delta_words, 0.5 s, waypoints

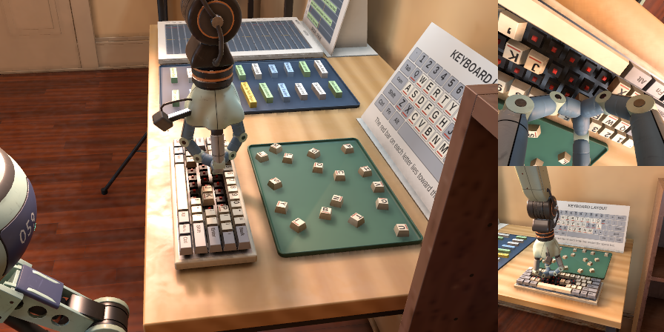R -47 450 679, 1 100 0, -17 0 99, 0, tips 0 -7 130, 6 3 130, -6 4 130. Base. Camera 480, 1 55 84, 100 -1 0

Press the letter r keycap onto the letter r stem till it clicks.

R left 1 up 8 away 1 tipleft 1t500507498i491495495m509495495 B500500500
